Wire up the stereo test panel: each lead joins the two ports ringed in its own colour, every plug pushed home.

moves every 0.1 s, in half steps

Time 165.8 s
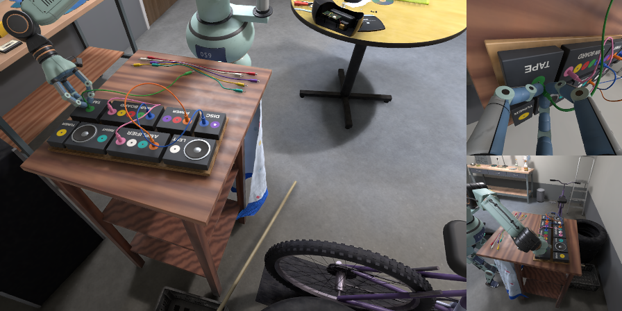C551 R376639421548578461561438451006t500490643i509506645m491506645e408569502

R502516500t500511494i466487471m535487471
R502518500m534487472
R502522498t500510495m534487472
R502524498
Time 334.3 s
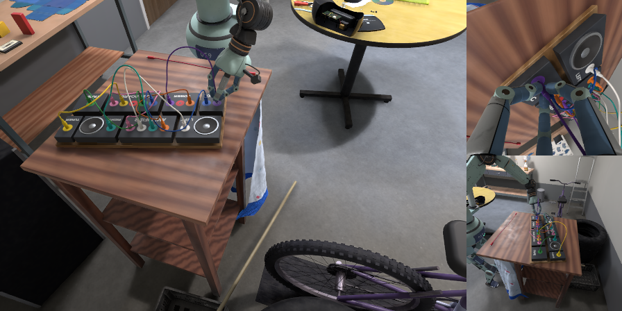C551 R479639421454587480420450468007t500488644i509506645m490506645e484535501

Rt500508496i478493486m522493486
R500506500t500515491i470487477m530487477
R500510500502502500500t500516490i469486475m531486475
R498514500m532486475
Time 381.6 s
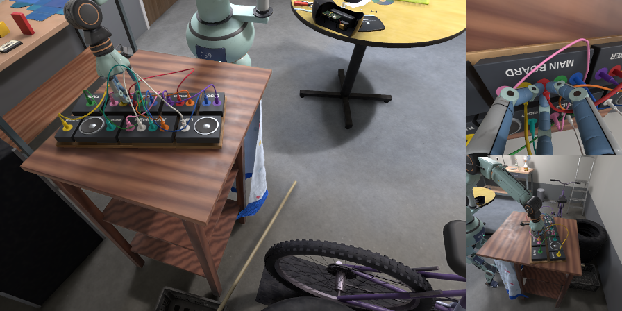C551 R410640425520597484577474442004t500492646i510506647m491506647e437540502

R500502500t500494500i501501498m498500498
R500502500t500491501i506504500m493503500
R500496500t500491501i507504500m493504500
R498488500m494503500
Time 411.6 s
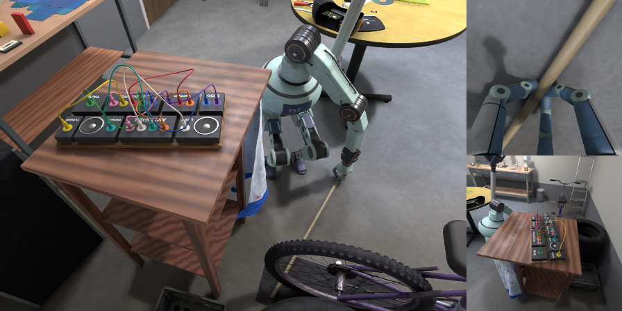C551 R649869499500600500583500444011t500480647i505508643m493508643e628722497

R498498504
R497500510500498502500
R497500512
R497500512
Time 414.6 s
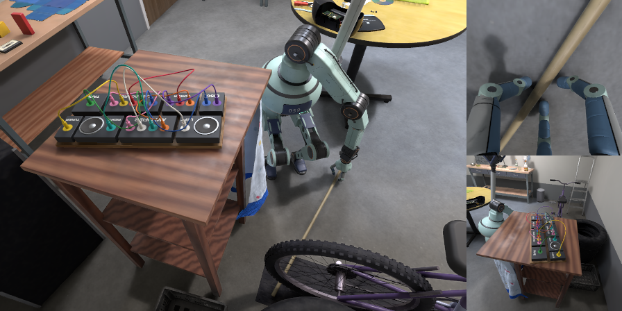C551 R648868503500600500583500445046t500469647i526516647m473515647e629721498

R500482500
R498488496
R504486472
R505482448
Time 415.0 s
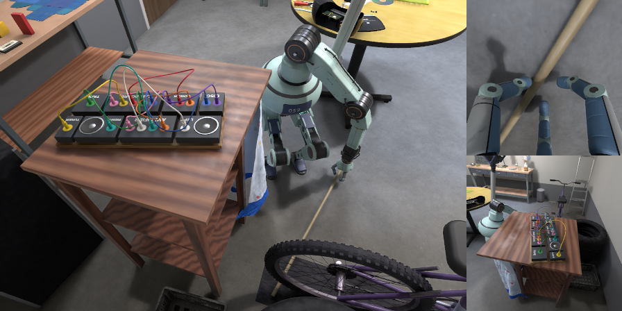C551 R649865499500600500583500445046t500469647i526516647m473515647e631717495

R502486428
R499492416
R493496411
R487498411
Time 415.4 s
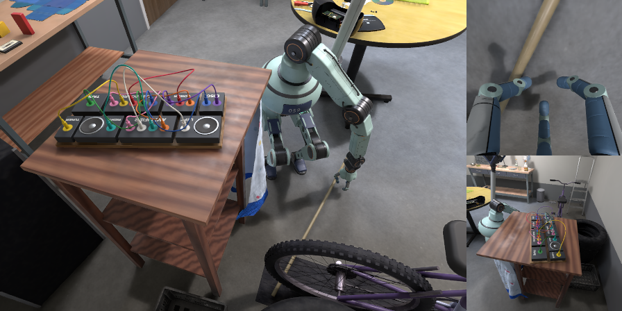C551 R648863483500600500583500444046t500469647i526516647m473515647e627716485

R479500415
R471500414
R463500420
R455500423
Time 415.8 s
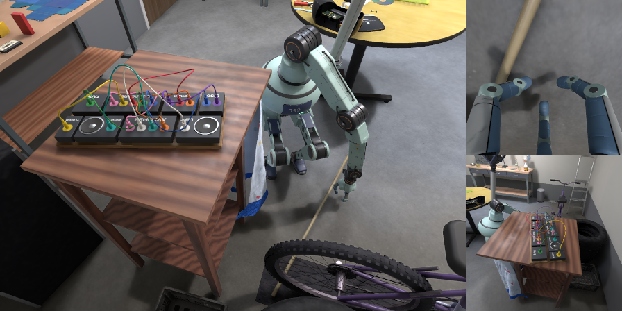C551 R640863462500600500583500444046t500469647i526516647m473515647e619717476

R448500429
R442500434
R434502438
R431502444
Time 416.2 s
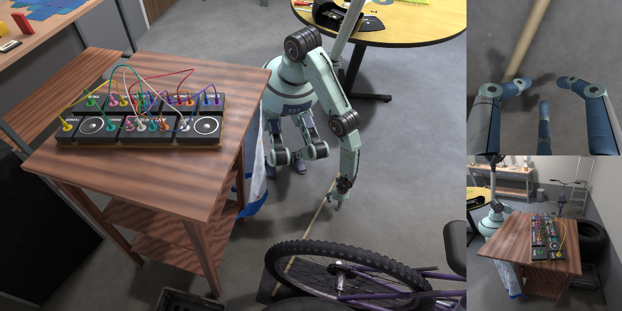C551 R627863448500600500583500445046t500469647i526516647m473515647e609717468

R429500452
R426502459
R432504470
R439504476500500500500
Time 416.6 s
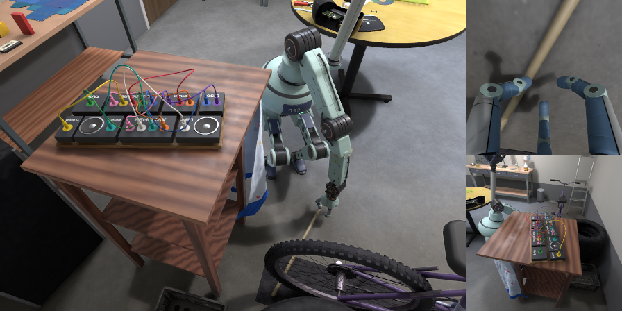C551 R611863440500600500583500445046t500469647i526516647m473515647e599717461

R453506483
R465508488
R482506495
hold
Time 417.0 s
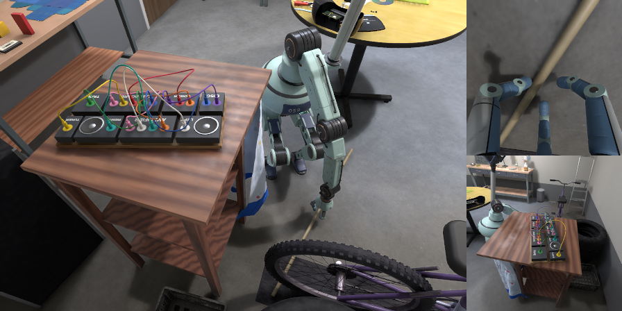C551 R605864438500600500583500445046t500469647i526516647m473515647e594718460

hold
R498510500
R496520500500502500500
R496522502
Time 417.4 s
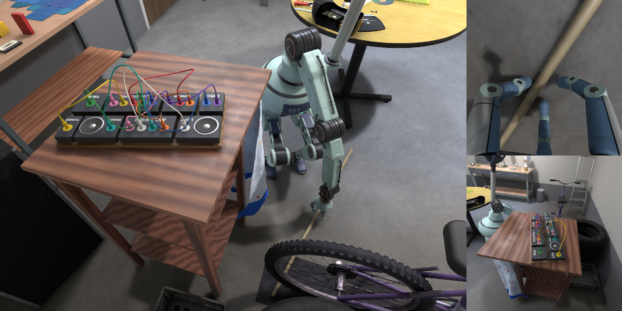C551 R604867438500600500583500444046t500469647i526516647m473515647e593721462

R498518502
R498514502
R498508502
hold
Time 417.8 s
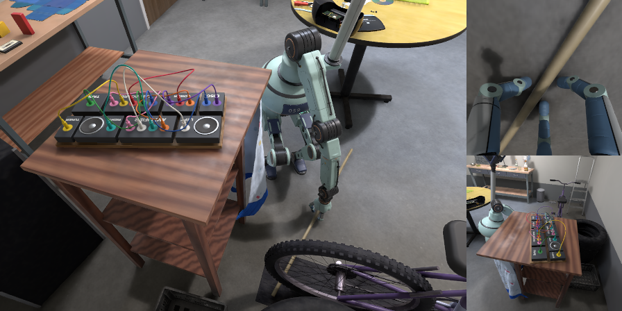C551 R604869438500600500583500444046t500469647i526516647m473515647e591725466

hold
hold
R502500500t500505500i496497500m505497500
hold
Rt500505500i496497500m505497500
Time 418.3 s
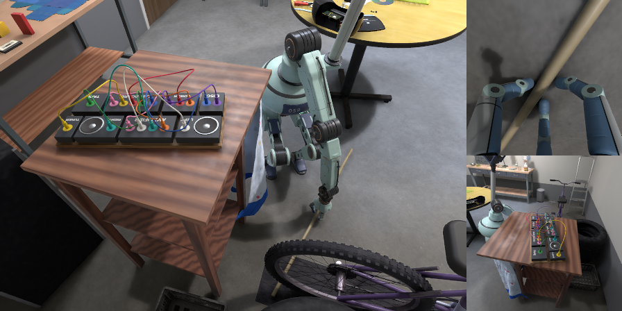C551 R604869438500600500583500444037t500473647i523513647m477513647e591725466

Rt500505500i495497500m505497500
Rt500505500m505497500
Rt500505500i495497500m505497500
Rt500499500i495497500m505497500
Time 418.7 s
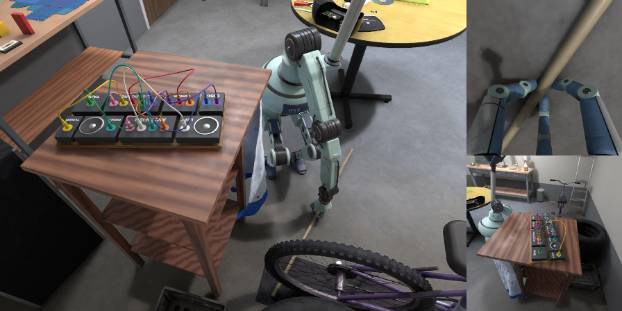C551 R604869438500600500583500444026t500478647i518511647m482510647e591725466

Rt500498500i495497500m505497500
Ri495497500m501500500
Ri495497500
Ri495497500
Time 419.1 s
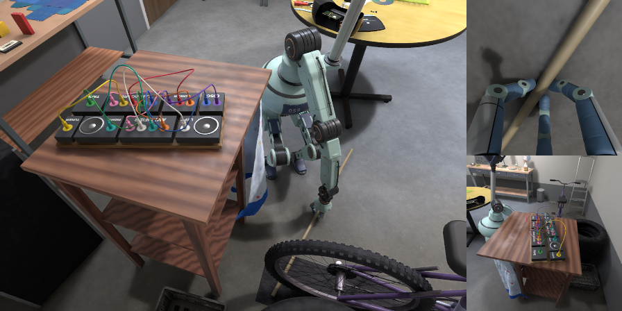C551 R604869438500600500583500444023t500476647i514508647m484509647e591725466

Ri494497499
Ri494496499
Ri494496499
Ri495496499
Rt500502499i498498499m502498499
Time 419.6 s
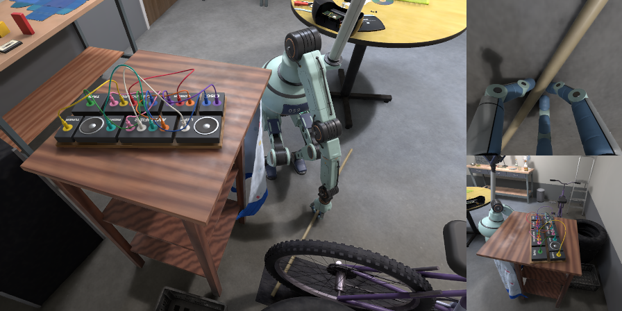C551 R604869438500600500583500444020t500475647i508506648m484510647e591725466

Rt500509496i490493493m511493494
Rt500517493i482488487m519489489
R500498498t500521490i478485481m522487485
R500494498498500498500i481486484m517489488
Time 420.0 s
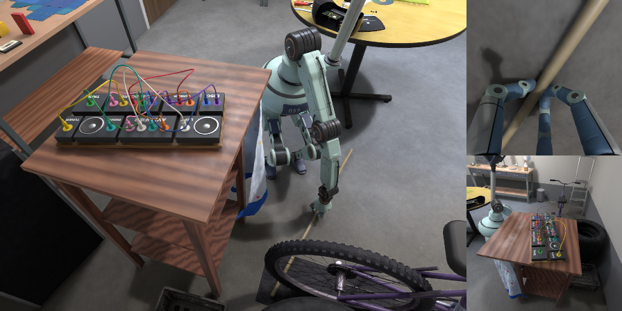C551 R604870438500600500583500444010t500477646i503505645m492506643e591725466

R500490498i482486485
R500484498500502500500m516490489
R500482498500504502500
R500482494500508502500
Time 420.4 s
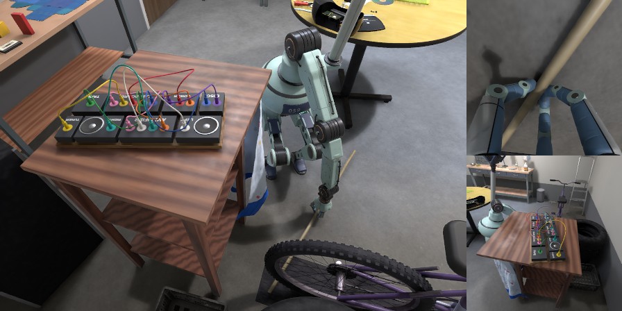C551 R604867438500600499582499443009t500477646i503505645m492505643e592721462

R500486494500512500500
R500492496500512500500
R498494498500512500500
R498492496500512500500
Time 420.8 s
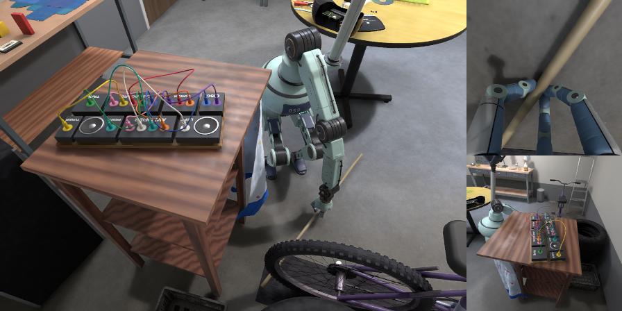C551 R604865437500600499577499436009t500477646i503505645m492505643e593718460

R498492496500512502500t500520491i483485486
R500494496500512502500
R500494498498512500500
R498492498498510500500
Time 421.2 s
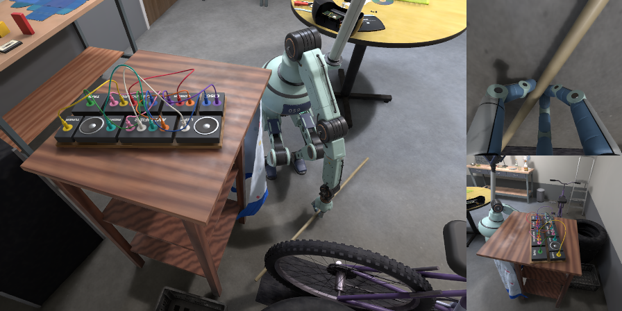C551 R604863436499600498570499429009t500477646i503505645m492505643e593717459

R498490496500510502500
R498490496500510502500
R498492496500506502500
R498492498500504502500
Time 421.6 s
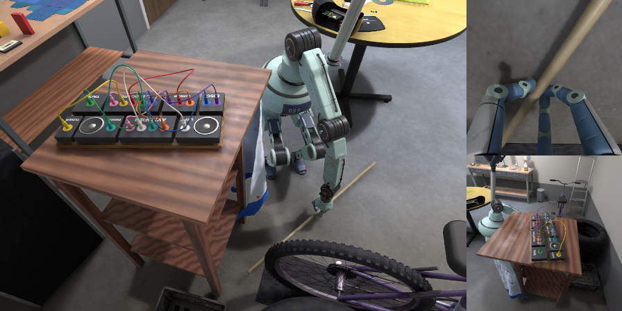C551 R603861435498600498566500425009t500477646i503505645m492505643e594715457

R500494498498504500500
R500496498
hold
hold
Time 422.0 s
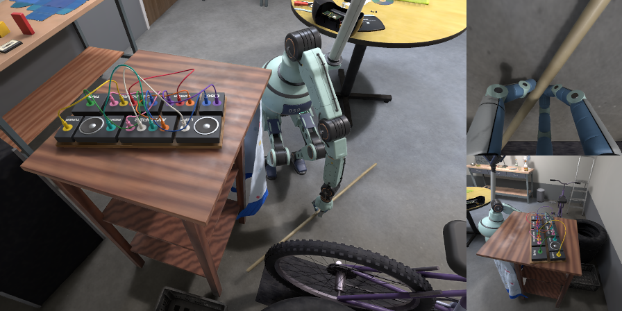C551 R603861435498600497564499423009t500477646i503505645m492505643e594714457

Rt500521490i484484486
R500498500
R500490498500502502500
R498480496500504504500
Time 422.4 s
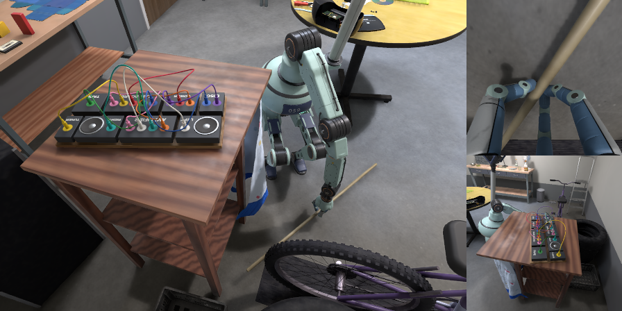C551 R603859434497600497564499423009t500477646i503505645m492505643e595713456

R494466496498504508500
R494452496496504508500
R494442498493504510500
R492434496493504510500
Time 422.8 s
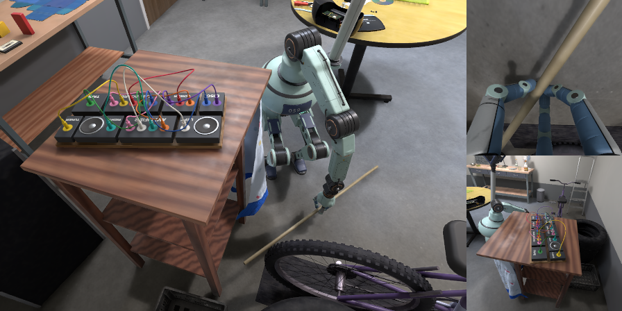C551 R602848433490599493561500421009t500477646i503505645m492505643e598702451

R494432496493504510500
R492432496491502511500
R490434495491500511500
R490434493493500512500
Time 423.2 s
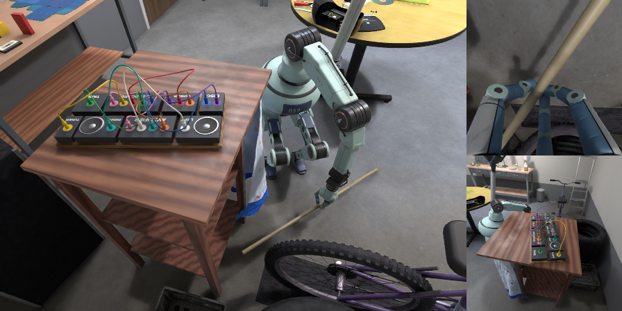C551 R600834432483598487561500420009t500477646i503505645m492505643e603687446

R490434493493500512500
R490434493491500511500i485484486
R490434493491500511500
R491434491491498511500
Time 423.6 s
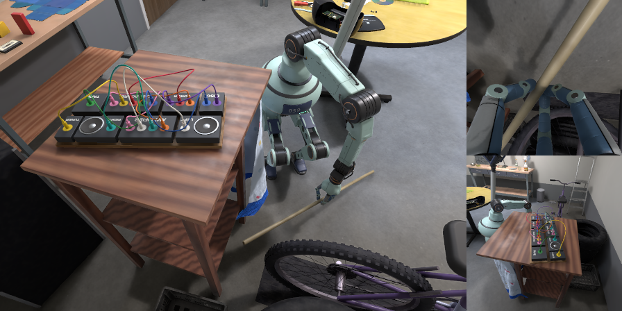C551 R598819430475595481561500421009t500477646i503505645m493505643e606674444

R489436491491498511500
R489436491491498511500
R489436491493498512500
R487436491493498512500
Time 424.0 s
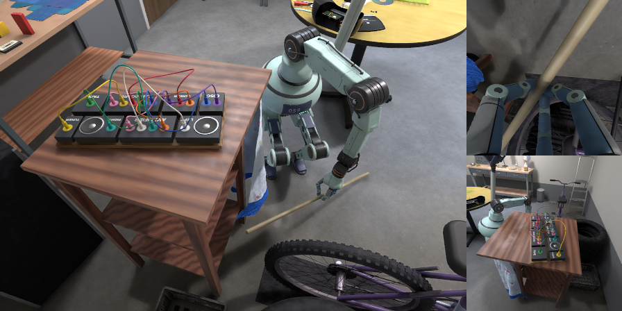C551 R595804428468591474562500422009t500477646i503505645m493505643e609662444

R485438489491498511500
R485438487489498513500
R485438487491498513500i486483487
R483440487491498511500
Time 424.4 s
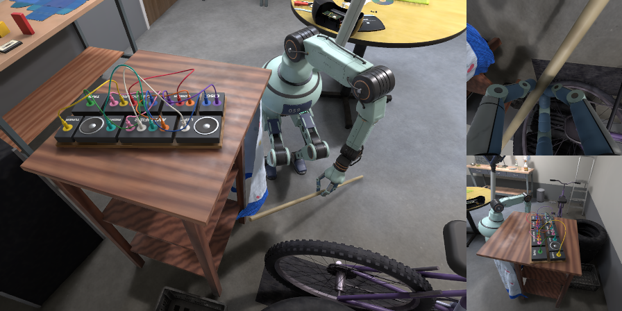C551 R592792425461586468564500423009t500477646i503505645m493505643e610651445

R481442487491498511500
R481448487491498509500
R483458489494500508500
R487466491494500508500
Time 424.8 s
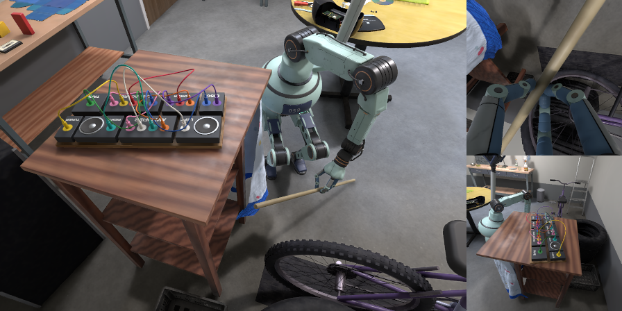C551 R587780422455581462565500424009t500477646i504505645m493505643e608643445

R490474493496500506500
R492484496498500504500
R496492496
hold
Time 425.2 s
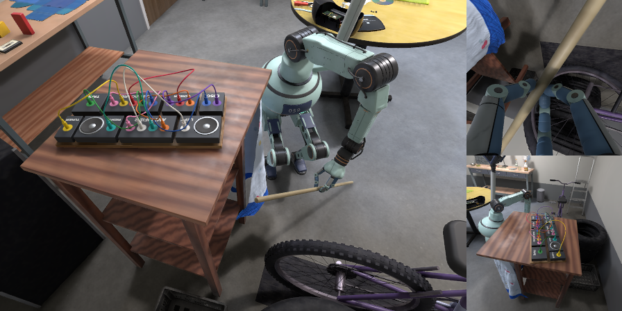C551 R586777421453579461565500424009t500477646i504505645m493505643e608640446

R500498500
hold
R500498500
R496490498498498502500
R492480494496498506500
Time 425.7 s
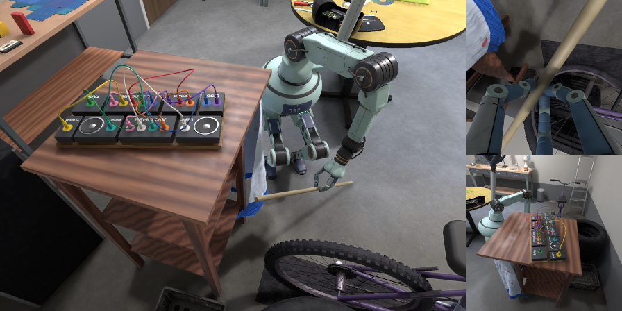C551 R585775421453578459565500424009t500477646i504505645m493505643e608639446

R487470491494498508500
R481460487492498507500
R477452485489498509500
R473446482489498513500t500520491i480486484
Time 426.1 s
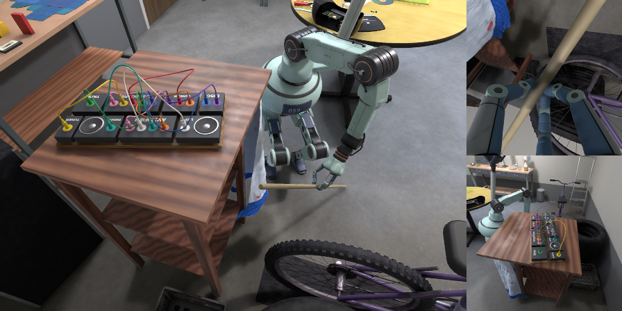C551 R581767418449573454567500425009t500477646i504505645m493505643e606634446

R471446480489496513500
R469446480489496513500
R469448482487498513500
R467450480487498513500
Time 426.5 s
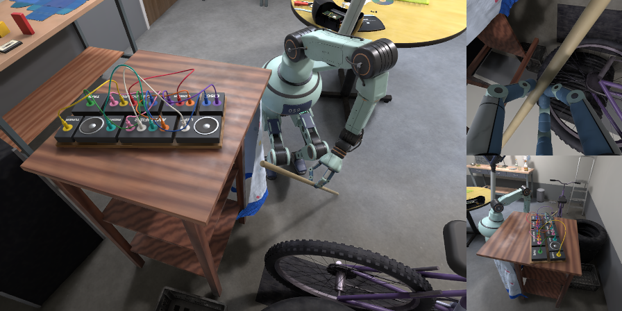C551 R573754413443562446569500427009t500477646i503505645m493505643e603628447

R463450480487496513500
R461454482487496513500
R459456479485498515500
R457458479485498515500
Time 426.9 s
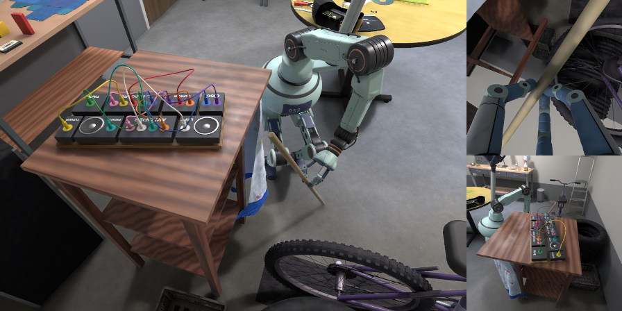C551 R564743408439550439570500429009t500477646i503505645m493505643e599625446

R457462479487496515500
R453462479485496515500
R451466477485498513500
R451468477485498513500
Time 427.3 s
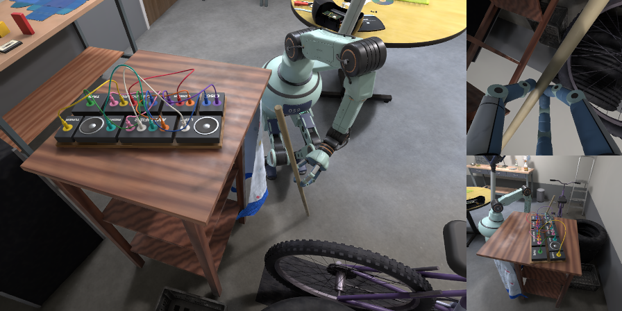C551 R554735403436537433572500431009t500477646i503505645m493505643e593624444

R451470475483496515500
R450474473483496515500i482485484
R448478471485496515500
R448478471485496515500
